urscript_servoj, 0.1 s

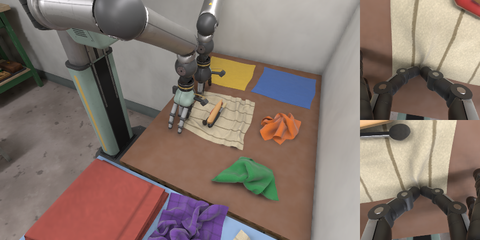R joints 101 16 -125 109 -58 0 -84, 445 -76 819, 0 -1 -100, -10 -99 1, 0, tips 0 -9 145, 23 82 144, 0 7 147, -23 79 144. L joints 97 23 -120 111 -62 -4 -84, 442 99 819, 1 0 -100, 18 -98 0, 0, tips 0 9 145, 23 -86 142, 0 -7 147, -23 -87 141. Torso joints 723. Base. Camera 726 -655 1429, -34 63 -70, 89 45 -2
servoj([1.7595, 0.2814, -2.1736, 1.9041, -1.0056, -0.0032, -1.4727]) # right
rq_move(255) # right
set_thumb([0.000, -0.009, 0.145]) # right
set_index([0.023, 0.082, 0.144]) # right
set_middle([0.000, 0.007, 0.147]) # right
set_ring([-0.023, 0.079, 0.144]) # right
servoj([1.7009, 0.3933, -2.1003, 1.9447, -1.0816, -0.0691, -1.4588]) # left
rq_move(255) # left
set_thumb([0.000, 0.009, 0.145]) # left
set_index([0.023, -0.086, 0.142]) # left
set_middle([0.000, -0.007, 0.147]) # left
set_ring([-0.023, -0.087, 0.141]) # left
set_torso([0.723])
set_base([0.000, 0.000, 0.0000])

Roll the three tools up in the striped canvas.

servoj([1.7750, 0.2856, -2.1679, 1.9112, -1.0116, 0.0103, -1.4886]) # right
set_thumb([0.000, 0.007, 0.137]) # right
set_index([0.023, 0.080, 0.144]) # right
set_middle([0.000, -0.018, 0.133]) # right
set_ring([-0.023, 0.077, 0.145]) # right
servoj([1.7164, 0.3905, -2.0946, 1.9454, -1.0967, -0.0503, -1.4674]) # left
rq_move(254) # left
set_thumb([0.000, -0.008, 0.137]) # left
set_index([0.023, -0.084, 0.143]) # left
set_middle([0.000, 0.019, 0.133]) # left
set_ring([-0.023, -0.090, 0.140]) # left
